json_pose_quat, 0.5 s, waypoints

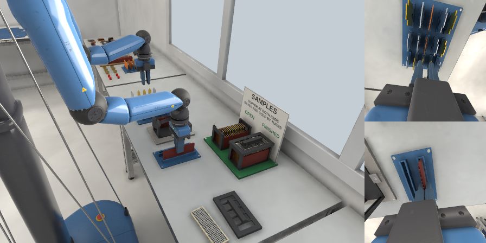R 438 -124 853, 0 0 -100, 1 -100 0, 6. L 452 344 947, 0 0 -100, -100 -1 0, 16. Base. Camera 122 -825 1478, 36 76 -54, 91 -41 2
{"right": {"position": [0.438, -0.124, 0.853], "rotation": [0.000, -1.000, -0.006, 0.000], "gripper": 0.006}, "left": {"position": [0.452, 0.344, 0.947], "rotation": [0.002, 0.710, -0.705, -0.001], "gripper": 0.016}, "base": [0.000, 0.000, 0.000]}

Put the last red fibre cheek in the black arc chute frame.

{"right": {"position": [0.441, -0.114, 0.927], "gripper": 0.000}}
